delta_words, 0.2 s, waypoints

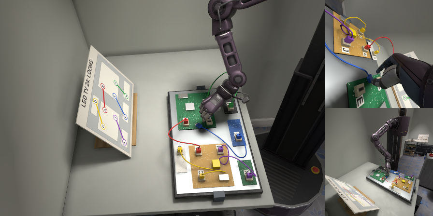R 122 932 688, -30 95 2, -70 -20 -68, 9, tips 13 24 105, 13 55 106, 5 37 62, -8 34 55, -18 33 50. Base. Camera 1040, -5 78 63, 100 6 0

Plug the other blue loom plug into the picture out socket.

R left 1 down 3 near 11 tipaway 7 cw 1 tipleft 2t500500500i500500500m500500500r500500500l500500499 B500500500
